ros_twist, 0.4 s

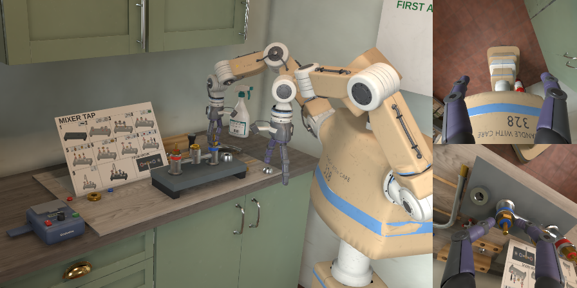R 319 -615 177, 0 0 -100, 62 79 0, 35, tips 0 -26 146, 0 26 147. L 284 -32 307, 0 0 -100, 0 -100 0, 126, tips 0 75 146, 0 -74 147. Base. Camera 783 1176 864, -24 -90 -35, -97 24 6

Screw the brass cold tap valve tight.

right_twist: {linear: {x: -0.002, y: 0.001, z: 0.001}, angular: {x: -0.01, y: 0.01, z: 2.00}}
right_gripper: {position: 0.035}
right_thumb: {thumb_x: 0.000, thumb_y: 0.000, thumb_z: 0.000}
right_index: {index_x: 0.000, index_y: 0.000, index_z: 0.000}
left_twist: {linear: {x: 0.000, y: 0.001, z: 0.000}, angular: {x: 0.00, y: 0.00, z: 0.00}}
left_gripper: {position: 0.126}
left_thumb: {thumb_x: 0.000, thumb_y: 0.000, thumb_z: 0.000}
left_index: {index_x: 0.000, index_y: 0.000, index_z: 0.000}
cmd_vel: {linear: {x: 0.000, y: 0.000}, angular: {z: 0.000}}
